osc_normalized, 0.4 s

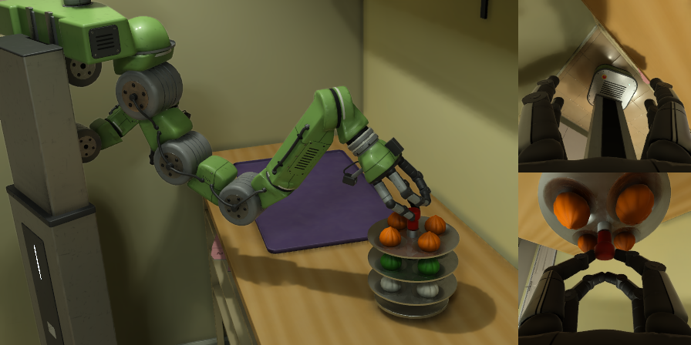R 341 -742 1069, 30 -61 -73, 90 44 0, 21, tips 18 -18 146, 18 19 146, -18 5 142, -18 -5 142. L 344 193 901, 0 0 -100, 31 -95 0, 126, tips 18 74 147, 18 -74 147, -18 -74 147, -18 74 147. Base. Camera -632 -1531 1663, 55 74 -38, 78 -62 -6

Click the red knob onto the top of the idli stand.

[-0.003, -0.001, -0.054, 0.000, 0.000, 0.000, 0.91, 0.000, 0.000, 0.000, 0.000, 0.000, 0.000, 0.000, 0.000, 0.000, 0.000, 0.000, 0.000, -0.002, 0.002, 0.000, 0.000, 0.000, 0.000, -1.00, 0.000, 0.000, 0.000, 0.000, 0.000, 0.000, 0.000, 0.000, 0.000, 0.000, 0.000, 0.000, 0.000, 0.000, 0.000]
